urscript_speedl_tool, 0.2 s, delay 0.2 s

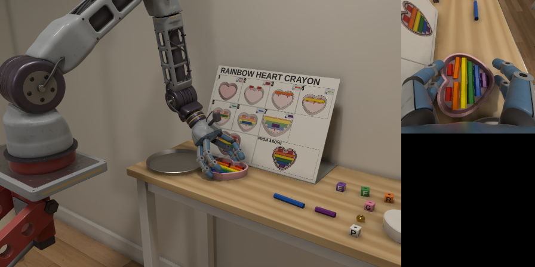R 63 501 1137, 52 70 -49, -68 0 -73, 89, tips 18 -52 146, 18 53 147, -18 60 146, -18 -58 146. Base. Camera 535, -1 33 94, 100 3 0

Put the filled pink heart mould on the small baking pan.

speedl(in_tool([0.000, 0.000, 0.000, 0.00, 0.00, 0.00]), a=5)
rq_move(112)
set_thumb([0.000, 0.026, 0.004])
set_index([0.000, -0.031, 0.000])
set_middle([0.000, -0.038, 0.000])
set_ring([0.000, 0.037, 0.001])
set_base([0.000, 0.000, 0.00])
